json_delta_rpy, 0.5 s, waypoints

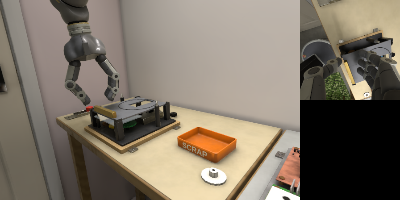R 479 59 918, 10 -5 -99, 84 -54 11, 47, tips 0 -36 176, 30 34 178, 0 34 178, -30 34 178. Camera 138 -383 1028, 79 56 -25, 57 -82 -7

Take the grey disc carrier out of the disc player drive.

{"arm": {"position": {"x": -29.8, "y": -57.2, "z": 5.5}, "rotation": {"roll": -1.3, "pitch": -0.7, "yaw": 20.1}, "thumb": {"thumb_x": 0.0, "thumb_y": 0.6, "thumb_z": 0.0}, "index": {"index_x": 0.0, "index_y": -0.6, "index_z": 0.1}, "middle": {"middle_x": 0.0, "middle_y": -0.2, "middle_z": 0.0}, "ring": {"ring_x": 0.0, "ring_y": 0.2, "ring_z": 0.0}}}
